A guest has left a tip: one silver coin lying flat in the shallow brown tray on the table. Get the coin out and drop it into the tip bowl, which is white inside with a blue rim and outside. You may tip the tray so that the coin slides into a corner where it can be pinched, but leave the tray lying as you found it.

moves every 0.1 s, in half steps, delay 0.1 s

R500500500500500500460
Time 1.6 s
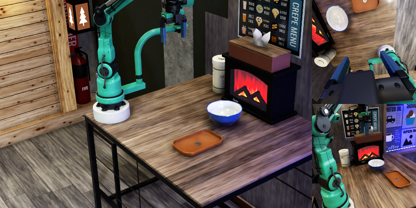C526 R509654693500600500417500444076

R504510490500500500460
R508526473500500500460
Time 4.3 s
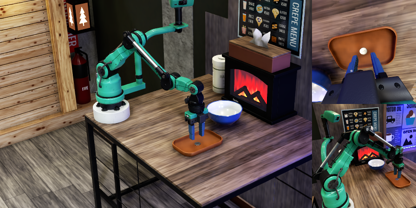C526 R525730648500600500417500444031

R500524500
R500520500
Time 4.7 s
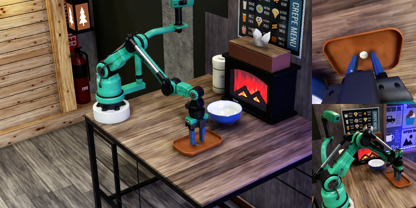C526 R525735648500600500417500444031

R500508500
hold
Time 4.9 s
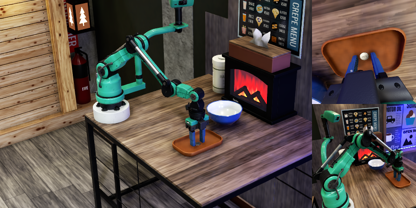C526 R525736648500600500417500444031

hold
R500504500
R500506500
hold
hold
R500504500
R500500500
hold
hold
R500500500500500500497
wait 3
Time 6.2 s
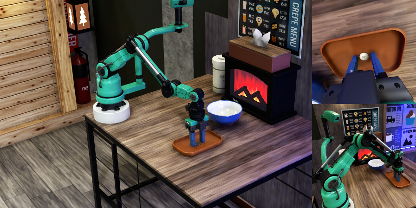C526 R525736648500600500417500444031

hold
R500500500500500500497
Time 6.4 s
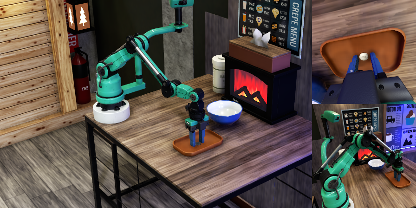C526 R525736648500600500417500444028

hold
R500500500500500500497
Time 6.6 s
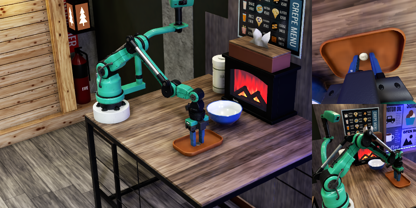C526 R525736648500600500417500444025

hold
R500500500500500500497
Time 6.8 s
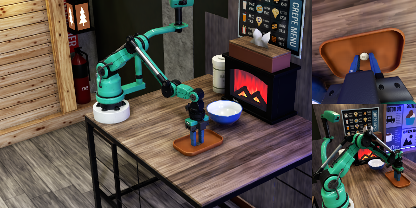C526 R525736648500600500417500444022

hold
R500500500500500500497
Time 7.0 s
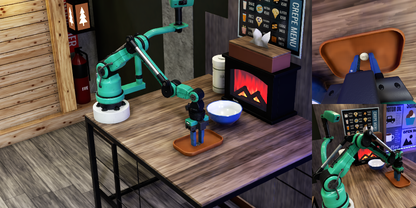C526 R525736648500600500417500444022

R500498500
R502484502
R505466507
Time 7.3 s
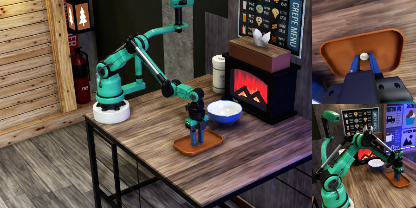C526 R525734648500600500417500444022

R517450523
R530440541
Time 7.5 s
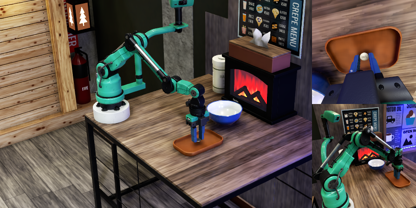C526 R527729650500600500417500444022

R539442557
R546452566
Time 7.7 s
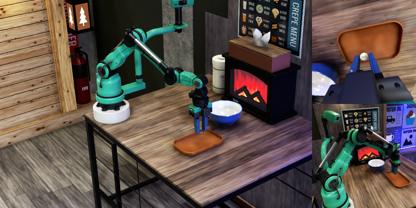C526 R531723656500600500417500444022

R551462573
R555472576
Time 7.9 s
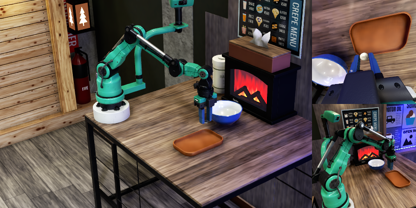C526 R537718664500600500417500444022

R554480578
R556486580
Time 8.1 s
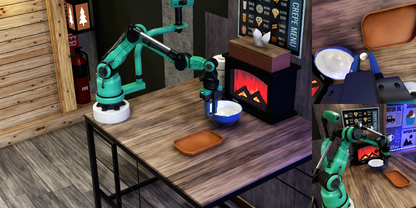C526 R542716673500600500417500444021

R551496571
R543504562
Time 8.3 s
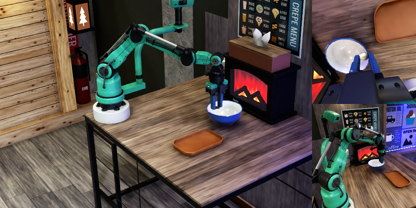C526 R548715681500600500417500444021

R531510546
R522512530
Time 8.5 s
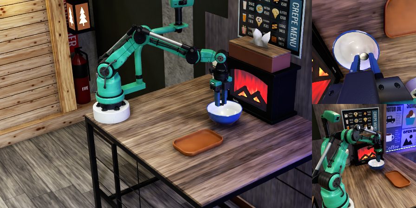C526 R552716686500600500417500444022

R512508516
R505506507
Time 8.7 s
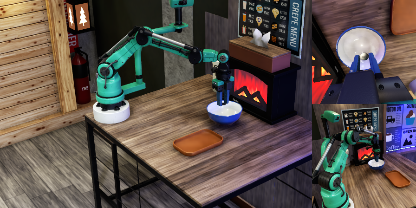C526 R553717688500600500417500444022

R502504502
hold
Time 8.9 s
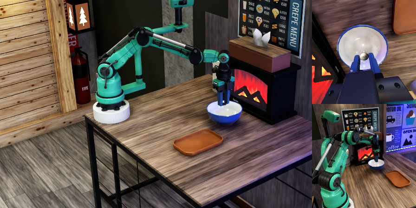C526 R553718688500600500417500444021

hold
hold
R502524498
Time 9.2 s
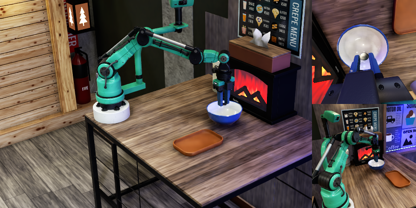C526 R553718688500600500417500444021

R504550499
R504558499
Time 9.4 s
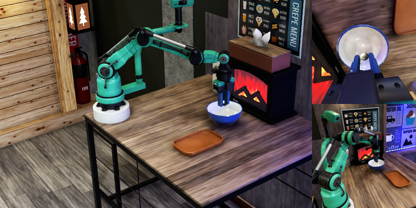C526 R554721688500600500417500444021

R502552500
R500542500
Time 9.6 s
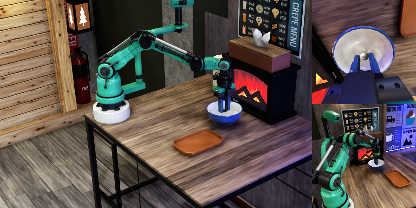C526 R554728688500600500417500444021

R500530500
R500516500
